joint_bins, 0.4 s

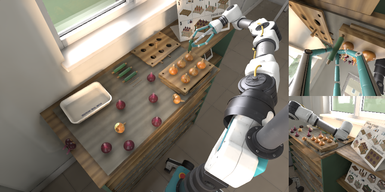R joints 60 85 -103 39 -2 91 -39, 424 -660 126, 47 71 -53, -85 52 -5, 14, tips 0 -23 200, 5 6 199, -7 6 199. Torso joints 364. Base. Camera 136 308 969, 32 -46 -83, -83 -56 -1

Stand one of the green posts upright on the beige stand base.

122 124 126 124 134 129 124 0 128 128 128 128 128 128 128 128 128 128 128 128 128
